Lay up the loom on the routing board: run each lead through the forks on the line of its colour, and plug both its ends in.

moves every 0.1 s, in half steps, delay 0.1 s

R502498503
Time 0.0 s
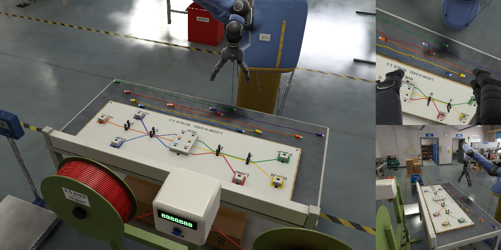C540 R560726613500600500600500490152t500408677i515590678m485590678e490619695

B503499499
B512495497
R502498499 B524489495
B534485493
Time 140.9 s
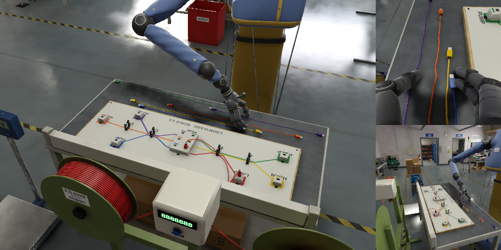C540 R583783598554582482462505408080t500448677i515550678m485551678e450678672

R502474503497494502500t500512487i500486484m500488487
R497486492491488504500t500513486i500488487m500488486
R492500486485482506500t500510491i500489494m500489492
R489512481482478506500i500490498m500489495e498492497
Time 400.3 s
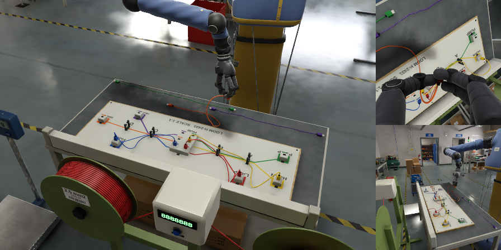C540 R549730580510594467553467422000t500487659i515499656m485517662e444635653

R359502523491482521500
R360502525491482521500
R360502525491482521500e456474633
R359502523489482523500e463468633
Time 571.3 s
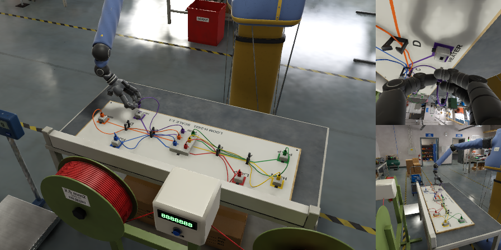C540 R438768614563575483521503598000t500486661i515500657m485514662e425624706

R501508502503500500500
R500518503506500498500
R498522501506502498500
R501520502504502499500
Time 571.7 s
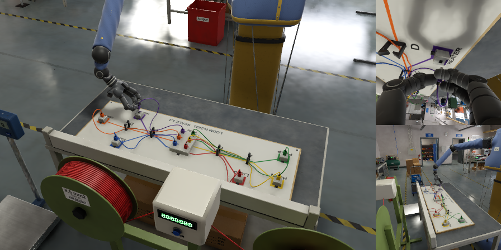C540 R437772614564575486522500598000t500486661i515500657m485514662e425625703

R501512504504500499500
R501504502502500499500
R501498502
hold
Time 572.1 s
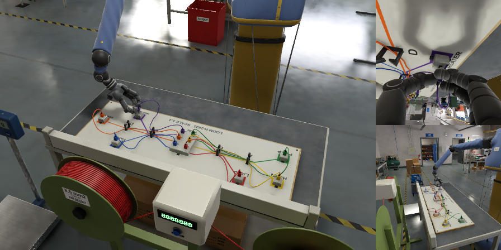C540 R437775614565575487522498597000t500486661i515500657m485514662e426627699

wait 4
R503496500
hold
hold
hold
R502498499
R503498493
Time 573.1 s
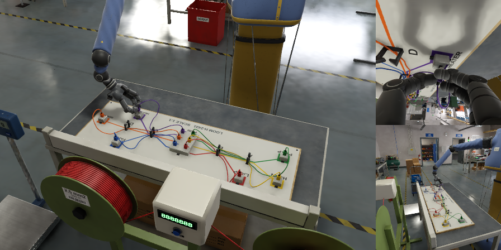C540 R437775614565575487522498597000t500486661i515500657m485514662e426627699

R503498490
R503498493
R503500498
hold
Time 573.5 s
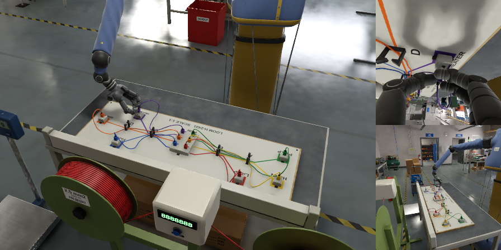C540 R437775612565575487522498598000t500486661i515500657m485514662e427628697

R501500502
R502496503
hold
hold
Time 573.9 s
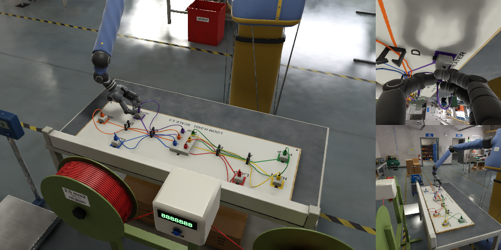C540 R437775612565575487522498597000t500486661i515500657m485514662e427628697

R503496500
hold
hold
R503496508502498506500
R504496512504496509500
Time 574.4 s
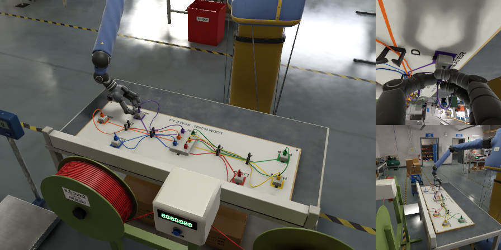C540 R437775612564575487522498598000t500486661i515500657m485514662e427628697

R504498509503498508500
hold
R504500499
R505500496
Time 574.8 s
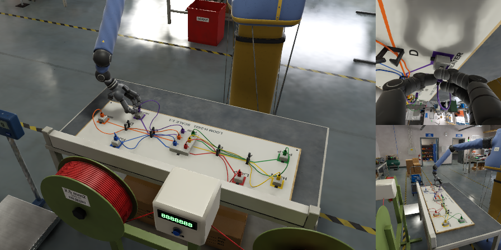C540 R437775614561578489521497598000t500486661i515500657m485514662e426627698

R506500495t500510494i500499499m500482488
R506502495t500511493i500498498m500480487
R503502500490504497500t500513492i500496498m500479486
R500502507481506494500t500515491i500495497m500478486
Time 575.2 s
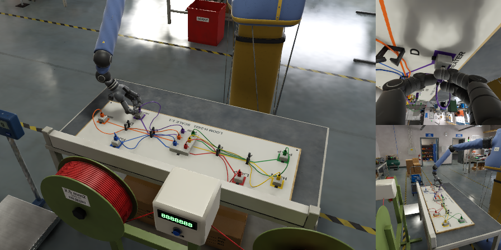C540 R438776612561578488521498598000t500486661i515500656m485515662e427627697

R498500511480500492500t500516490i500495497m500477485
R499502508485490493500t500517489i500495496m500476484
R501502504486486495500
R504504505486488495500
